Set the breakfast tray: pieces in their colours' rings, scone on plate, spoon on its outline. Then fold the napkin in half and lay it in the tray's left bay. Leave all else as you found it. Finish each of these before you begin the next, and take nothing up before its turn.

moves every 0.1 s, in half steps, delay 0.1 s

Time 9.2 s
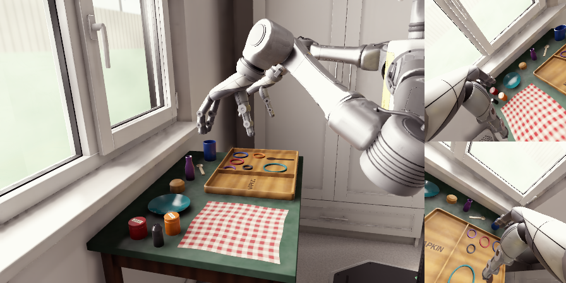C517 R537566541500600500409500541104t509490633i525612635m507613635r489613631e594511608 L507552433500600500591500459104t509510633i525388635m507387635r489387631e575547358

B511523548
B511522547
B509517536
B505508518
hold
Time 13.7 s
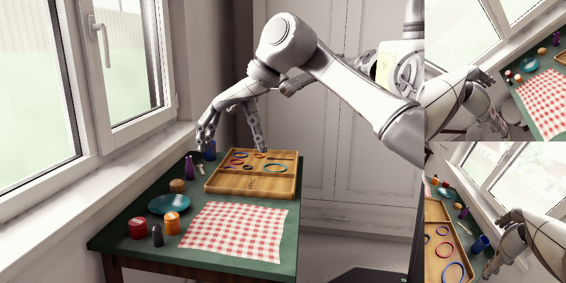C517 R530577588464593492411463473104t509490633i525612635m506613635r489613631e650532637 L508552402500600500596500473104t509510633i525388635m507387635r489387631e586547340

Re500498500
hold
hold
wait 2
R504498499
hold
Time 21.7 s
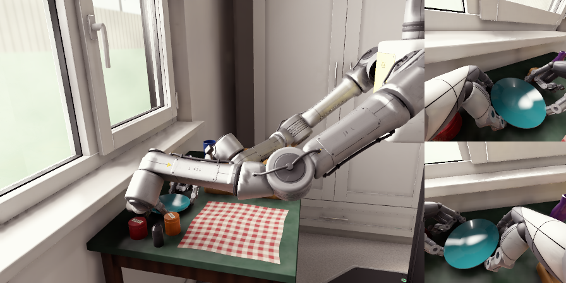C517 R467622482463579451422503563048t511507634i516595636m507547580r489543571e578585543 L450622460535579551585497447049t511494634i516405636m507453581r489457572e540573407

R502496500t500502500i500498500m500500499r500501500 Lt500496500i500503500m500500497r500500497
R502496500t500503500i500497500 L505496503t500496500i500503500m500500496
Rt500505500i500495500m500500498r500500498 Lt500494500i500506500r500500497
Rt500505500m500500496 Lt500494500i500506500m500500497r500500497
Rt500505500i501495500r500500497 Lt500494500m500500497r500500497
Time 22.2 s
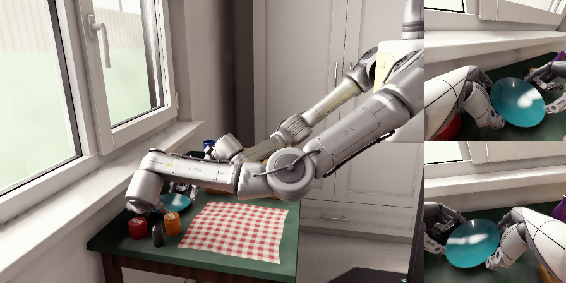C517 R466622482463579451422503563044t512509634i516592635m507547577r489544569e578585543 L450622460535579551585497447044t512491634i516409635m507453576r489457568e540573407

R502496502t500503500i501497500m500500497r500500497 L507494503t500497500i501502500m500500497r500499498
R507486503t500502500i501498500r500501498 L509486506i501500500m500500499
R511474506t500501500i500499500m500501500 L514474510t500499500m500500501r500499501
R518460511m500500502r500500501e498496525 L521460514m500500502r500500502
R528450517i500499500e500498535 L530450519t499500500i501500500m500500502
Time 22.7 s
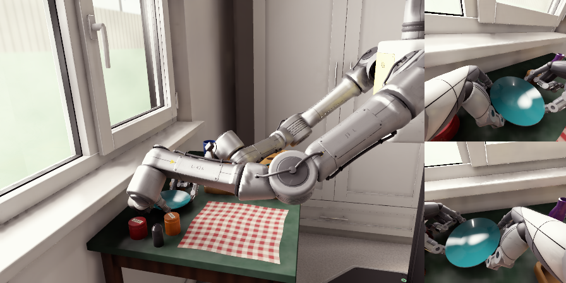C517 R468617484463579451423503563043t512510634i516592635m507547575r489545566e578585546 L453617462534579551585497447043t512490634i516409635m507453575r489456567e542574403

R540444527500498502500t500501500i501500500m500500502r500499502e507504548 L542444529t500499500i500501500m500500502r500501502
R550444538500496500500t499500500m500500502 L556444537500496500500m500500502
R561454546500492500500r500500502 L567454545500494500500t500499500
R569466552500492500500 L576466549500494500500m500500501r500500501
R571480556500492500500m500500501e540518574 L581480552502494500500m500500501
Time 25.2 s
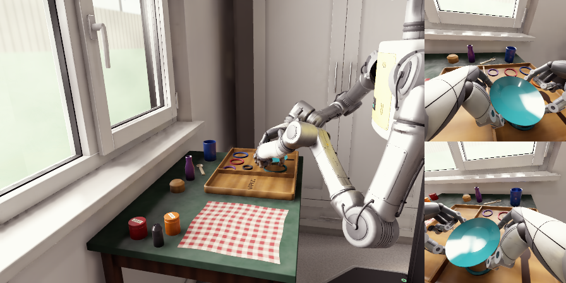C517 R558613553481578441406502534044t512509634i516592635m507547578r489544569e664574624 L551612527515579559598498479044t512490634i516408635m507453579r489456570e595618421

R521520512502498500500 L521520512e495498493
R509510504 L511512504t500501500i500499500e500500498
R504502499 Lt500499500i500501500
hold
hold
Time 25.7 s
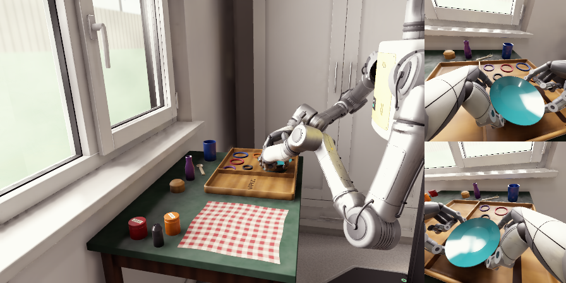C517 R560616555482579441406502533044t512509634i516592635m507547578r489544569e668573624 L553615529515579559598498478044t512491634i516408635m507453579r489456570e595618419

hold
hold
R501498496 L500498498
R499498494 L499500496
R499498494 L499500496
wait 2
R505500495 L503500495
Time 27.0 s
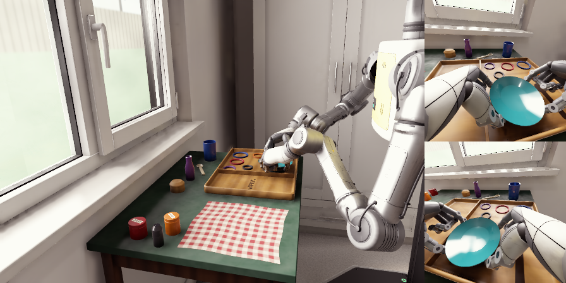C517 R561618553482579441406502533044t512509634i516593635m507547578r489544569e669576623 L554618528515579559598498478044t512490634i516409635m507453579r489456570e597619418

R502506498500500500500 L502506498
R502504498r500500501 L502506500
R502504498t500498500i500502500m500500501 L502504500t500501500i501498500
Rt499495500i500506501 L502502498t499505500i500494500m500500501r500500501
R502500500t499492500i500508501m500500502r500499501 L499500496t499508500i501491500
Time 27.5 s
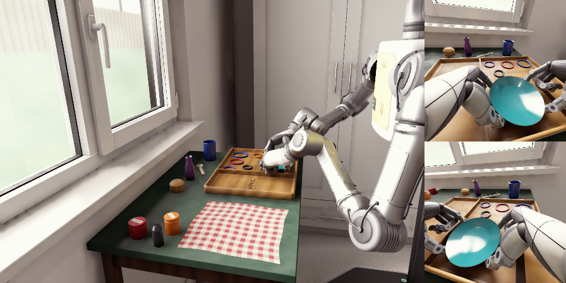C517 R561619553482579441406503533048t511507634i516596635m507547579r489544570e669577622 L554619528515579559598498478046t512492634i516406635m507453579r489456570e598619417

R502498502t499493500i500506500m500500501 L499498494t499508500i500492500
R503498504 L501498494t499506500
R503498504t499497500i500503500 L501498494t500502500i500500501
R502496502t499494500i500506500 L499496496t500503500i500498500
R500494500 L499494496t499505500i500495500
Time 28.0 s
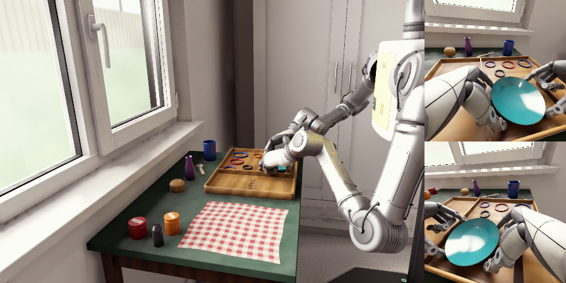C517 R562619554482579441406503533062t510498634i516605636m507547580r489543571e670576623 L554619527515579559598498478059t510500634i516398636m507453580r489456571e598619416

hold
L502498498i500497500
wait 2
R502486498 L502486498
R502470498 L502470498
R502458498 L502458498
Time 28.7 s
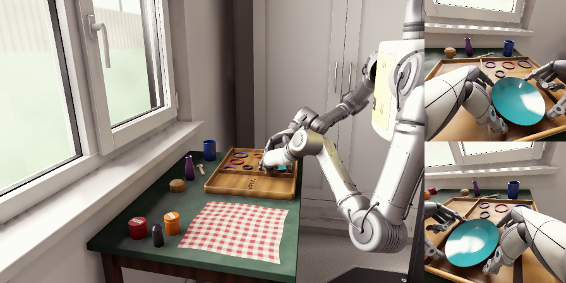C517 R561617554482579441406502533066t509495634i516607636m507547580r489543571e669574624 L554617526515579559598498478066t509505634i516393635m507453580r489456571e596619417

R502454498 L500454498e473494517
R502458498 L500458498e472492515
R502468498 L502470498
R502482498 L502482500
hold
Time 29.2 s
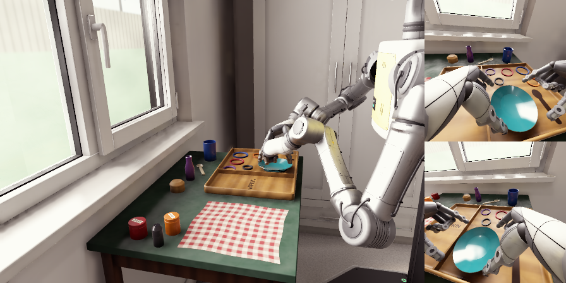C517 R562608554482579441406502533066t509495634i516607636m507547580r489543571e668569627 L553608526515579559598498478066t509505634i516393635m507453580r489456571e592617420

L502498498
hold
L502498498
Li501499500m500500505
Lt500502500i504497500m499495524
Lt499504500i507496500m499470547
Lt499504499i507496499m500444546
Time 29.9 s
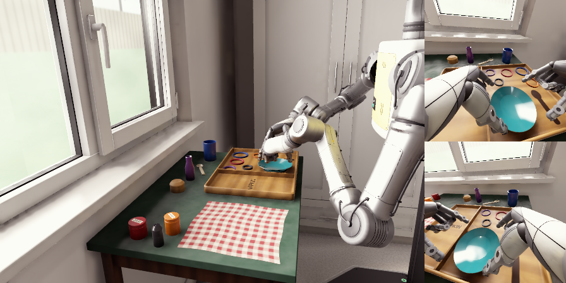C517 R562607554482579441406502533066t509495634i516607636m507547580r489543571e667569627 L554607527515579559598498478070t509506634i519390635m506451598r489456571e592617421

Li505498500m501444527
Lm502467506
Lt500501500m501485500
hold
Lm500497500
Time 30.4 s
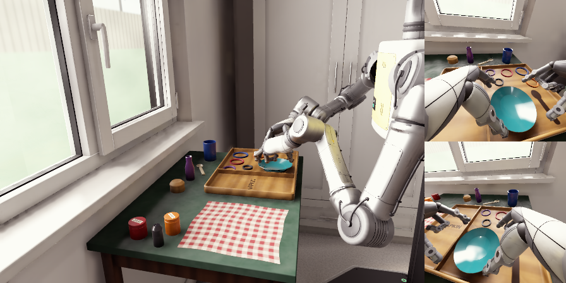C517 R562607554482579441406502533066t509495634i516607636m507547580r489543571e667569627 L554607527515579559598498478104t509510633i525388635m507389635r489456571e592617421

R498496498i500499500 L499496496t501496501i500503501m500502500
R485484505502498500500t501504500i500495500 L487488486t501492501i500507501m500506500
R468474512504496499500t501507500i500492500 L471478475498502500500t502490500i500509500m500509500
R443466521510488498500t501510500i500490500 L450472458494506501500t502490500i500510500m500510500
R425462526517478495500t501504500i500496500 L433472443490512502500t502490500i500509500m500511500
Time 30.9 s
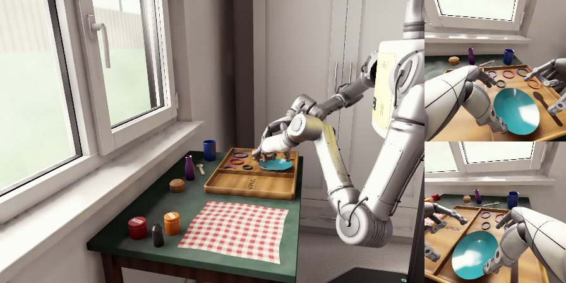C517 R557604556484580442405502530057t510500634i516600636m507547580r489543571e659563630 L549604523516580558597498477088t510500634i525397636m507395635r489456571e586615418

R416462530524474496500t500503500i500497500 L421476435489514504500t502490500i500510500m500511500e426454438
R416464530524474498500t499500500i500499500 L418480432489514504500t501496500i500508500m500505500e428448432
R420468529524472500500t500505500i500495500m500500498r500501498 L418486432487516506500t501496500i501502500m500505500
R422470529526472499500t500501500i500499500m501500500r500501500 L418488430487518506500t499500500m500501500
R422472527525474502500i500499500m500500501 L418490430487516506500t500495500i500501500m500503500r500500499
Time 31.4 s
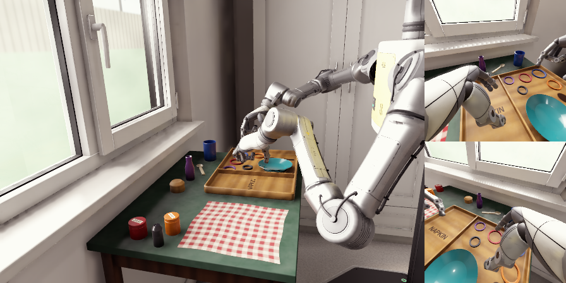C517 R535596565499591458400502506048t511506634i516594636m507547579r489544570e634545633 L527600506520587546593498464066t512490634i526408636m507407635r489456571e568601400

R422474527525474502500t500504500i500495500m500500499r500500499 L416492430487516506500t500499500i500500499r500500501
R424476526525472503500t500498500i500501500m499500500r500499501 L416492432487518508500i500499500m500501500
R424476528525472505500t500504500i500498500m500500499r501500500 L416490432487518508500i500501500m500501500r500500501
R422476529525472505500t500499500i500504500m500500501r500500501e428470475 L418492432487516508500
R420476529524472508500 L420492431488516510500
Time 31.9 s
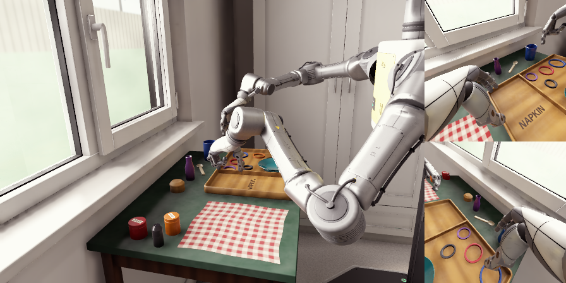C517 R513590574505598480402501480046t512508634i516592636m507547579r489544571e613536628 L504598487521593531586498449064t512489634i526408636m507409635r489456572e558585387

R420480529522474510500 L418492432488518510500
R424486528522476510500 L420492431488518510500
R437494524516482507500 L420492431488518510500
R459502518511490504500 L419492434488518512500
R481504510 L419490434488516512500
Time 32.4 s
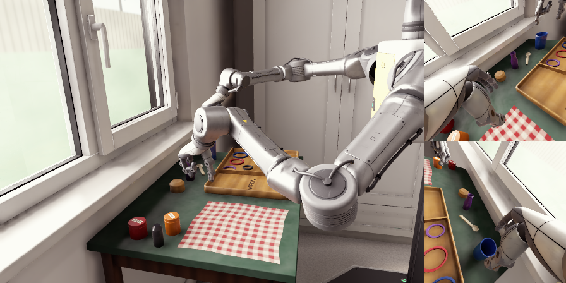C517 R493587582502600498408501460048t511507634i516595636m507547580r489544571e599534621 L481597468516597517576499435063t512489634i526409636m507410635r489456572e551571381

R496500503503500504500 L421490433488516512500
L423494433490516512500
L423498433490516512500
L421506433490516512500
R502500500 L421518435490516512500
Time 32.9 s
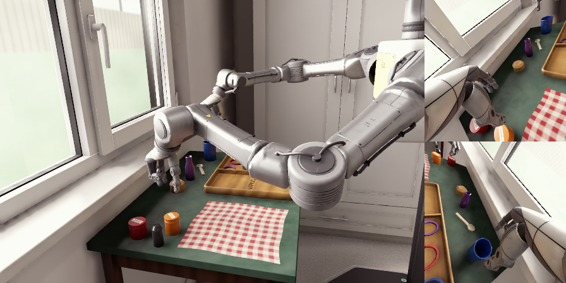C517 R491588583500600500409500459048t511507634i516595636m507547580r489544571e599534620 L459596449508599506565500424063t512489634i526409636m507410635r489456572e544561383

L430534442492514512500
L444546451494512511500
L463546466496506509500
L478538480497502505500
L490520492
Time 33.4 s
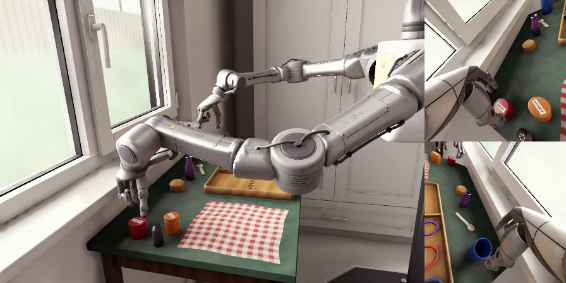C517 R491588583500600500409500459048t511507634i516595636m507547580r489544571e599534620 L442607436501600501557500418063t512489634i526409636m507410635r489456572e539559391

L500504498
hold
L504498501
hold
hold
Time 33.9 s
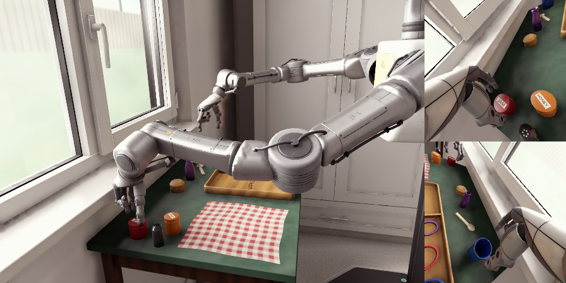C517 R491588583500600500409500459048t511507634i516595636m507547580r489544571e599534620 L441609435500600500556500417063t512489634i526409636m507410635r489456572e538559392

L505498503
R504498501
hold
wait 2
L502504502
L502512502
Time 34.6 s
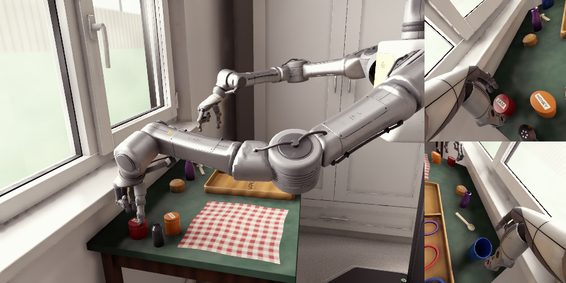C517 R492588584500600500409500459048t511507634i516595636m507547580r489544571e599534621 L442609436500600500556500417063t512489634i526409636m507410635r489456572e539559392

L504520499
L504522499t500498500i500501500m500502500
L504522499t500499500i500500499m500501500
L502520500t500495500i500502500m500503500r500500499
L502514500498500500500t500499500m500502500
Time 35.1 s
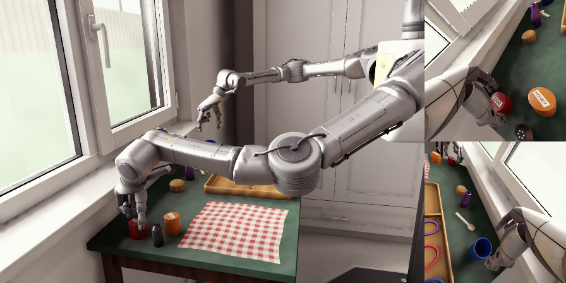C517 R492588583500600500409500459048t511507634i516595636m507547580r489544571e599534621 L442615436500600500556500417061t512488634i526410635m507411635r489456572e539562393

L504508501t501496500i500505500m500505500
L504504501t501496500i500505500m500505500
Li500505500m500505500
L502498500t501496500i500504500
Lt500496500i500502500m500502500
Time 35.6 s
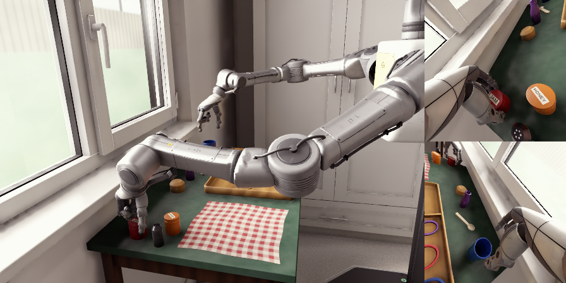C517 R492588583500600500409500459048t511507634i516595636m507547580r489544571e599534621 L442617436500600500556499417049t513482634i526416635m507418636r489456571e539562394

Lt500500501
Lt500501500i500504500m500505500
Li500505500m500505500
Li500505500m500502500
Lt500498500i500499500m500501500
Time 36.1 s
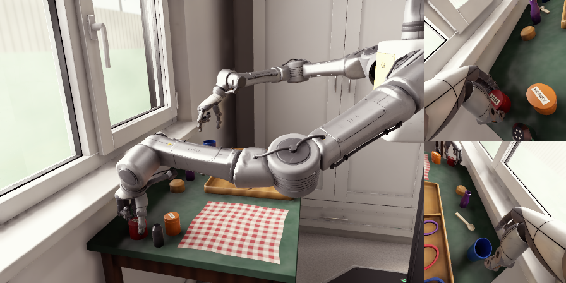C517 R492588584500600500409500459048t511507634i516595636m507547580r489544571e599534621 L442617436500600500556500417044t513483634i526422635m507422636r489456571e539562394

Lt501491499i500501500m500503499
Lt501486498i499504499m500506498r500500497
Lt501485498i499506499m500508498
Lt501486498i499506499r500500497
Lt501485498i500507499m500509498r500500497
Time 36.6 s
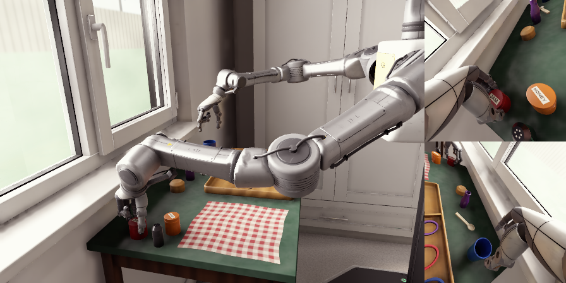C517 R492588583500600500409500459048t511507634i516595636m507547580r489544571e599534621 L442617435500600500556500417041t514479634i525422635m507423636r489456568e539562394

Lt501485497m500509497r500500497
Lt501485497r500500497
L504494501t501485497r500499497
L508486509t501485498r500499497
L514474520t501485498r500499497
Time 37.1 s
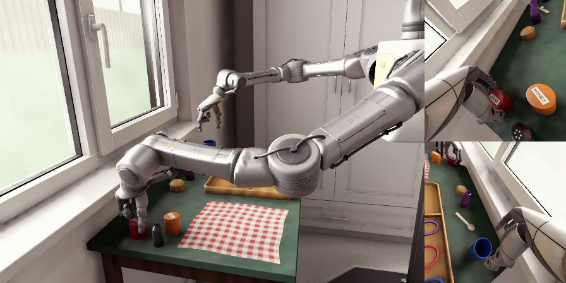C517 R492588583500600500409500459048t511507634i516595636m507547580r489544571e599534621 L442616436500600500556500417040t514480634i526423635m507423635r489455563e539562393

L525464536500502500500t501485498
L536458554500504500500t501485497r500499498
L546462571500506500500t501485497r499498499
L554470584502506500500t501485497
L558482591502506500500t501485497
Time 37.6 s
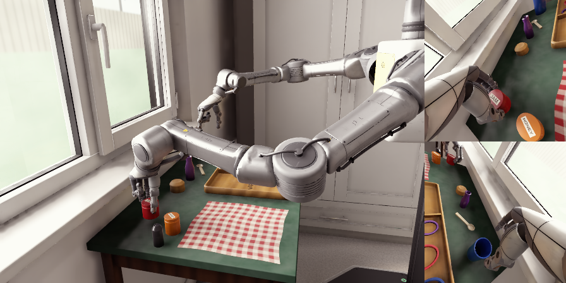C517 R492588584500600500409500459048t511507634i516595636m507547580r489544571e599534621 L450608450500600499554500416040t514480634i526423635m507423635r489454560e541563391

L558488591500506500500t501485498
L558492593500508500500t501485498
L558494593502508500500t501485498
L558494591502508500500t501484497
R502498500 L558494593500508500500t501484497
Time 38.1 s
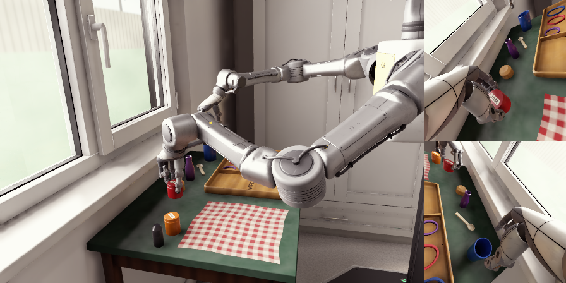C517 R492588584500600500409500459048t511507634i516595636m507547580r489544571e599534621 L467606477499600500548500412041t514480634i526423635m507423635r488453560e542570396

L558494593500508500500t501485497
L558494593502510498500t501485497
L558494591502510498500t501485497
L558494591500508500500t501485497
L558494591500508500500t501485497
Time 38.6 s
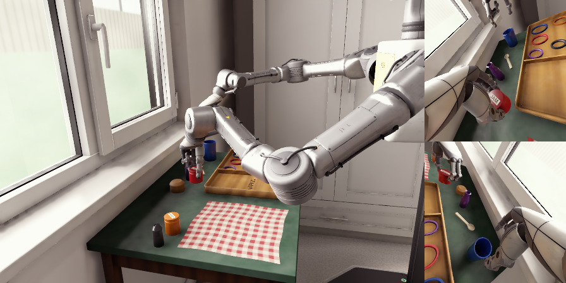C517 R492588584500600500409500459048t511507634i516595636m507547580r489544571e599534621 L482605503500600500541500409040t514480634i526423635m507423635r488453560e540574409

L558496591502508500500t501485498
L558494591502508500500t501485498
L559494591500508500500t501485498
L559494591500508500500t501484497
L558494591502508502500t501484497
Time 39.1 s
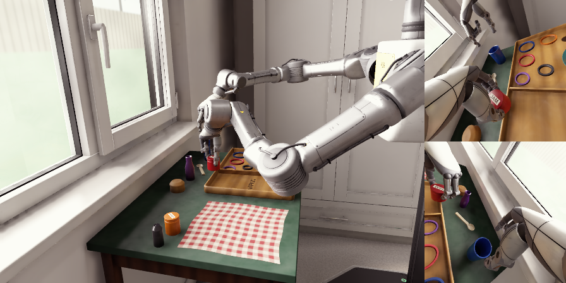C517 R492588584500600500409500459048t511507634i516595636m507547580r489544571e599534621 L498604528500600499534499406041t514480634i526423635m507423635r488453560e540577427

L558496591502508502500t501485497
L557496589500508500500t501485497
L557500589500506500500t501485497
L557506587502506500500t501485497
L549514576502506500500t501485497
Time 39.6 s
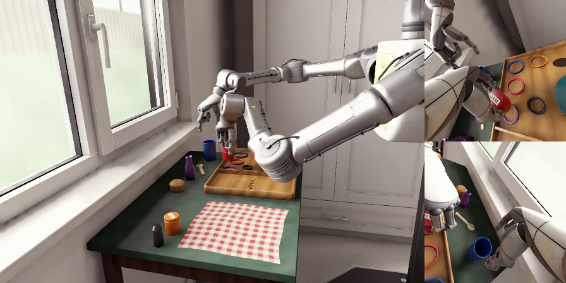C517 R492588584500600500409500459048t511507634i516595636m507547580r489544571e599534621 L512604551500600500528500404040t514480634i526423635m507423635r488453560e541577443

L540522562500506500500t501485497
L528522544t501485498
L519520525502502502500t501485498
L510512510t501485498
Lt501484497
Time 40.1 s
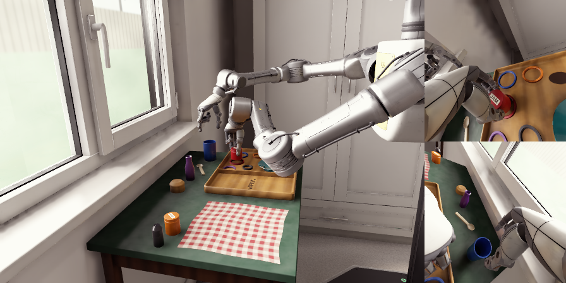C517 R492588584500600500409500459048t511507634i516595636m507547580r489544571e599534620 L520611564500600500524500403041t514480634i526423635m507423635r488453560e546578456

Lt501484497m499508498
Lt501485497
Lt501485497
Lt501485497
L501496496t501485497
L501496494t501485497
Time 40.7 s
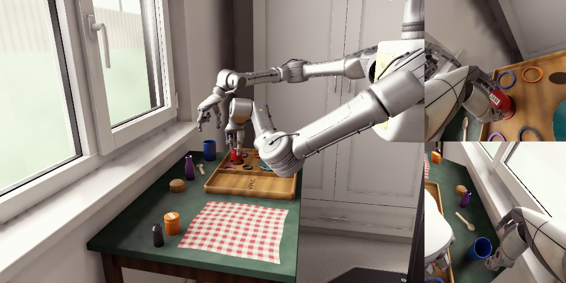C517 R492588584500600500409500459048t511507634i516595636m507547580r489544571e599534621 L520611564500600500524500403040t514479634i526423635m506423636r488453560e546578456

Lt501485497
Lt500485497
Lt500485497
Lt500485497
L502498498t500485497
L501502496t500485497
L501506496t500485497
L501508496t500485497
